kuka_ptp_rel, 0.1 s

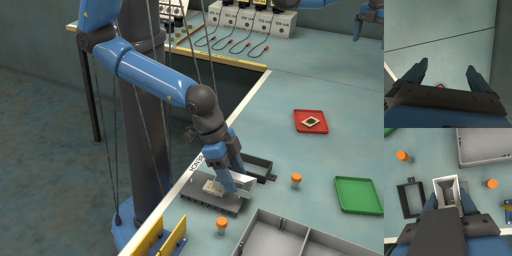R joints -1 -30 110 4 -54 -8, 335 -201 68, 43 6 -90, 13 -99 0, 55. L joints 42 23 83 1 -103 -148, 456 547 204, 4 2 -100, 96 -28 4, 94. Torso joints 831. Base. Camera 634 -848 712, -45 69 -57, 83 55 0

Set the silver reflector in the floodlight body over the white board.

R: PTP_REL {A1 2.34, A2 -1.78, A3 0.50, A4 1.37, A5 1.04, A6 -3.05}
R: GRIP(45.0)
L: PTP_REL {A1 -0.01, A2 -0.02, A3 0.06, A4 -0.01, A5 -0.03, A6 0.01}
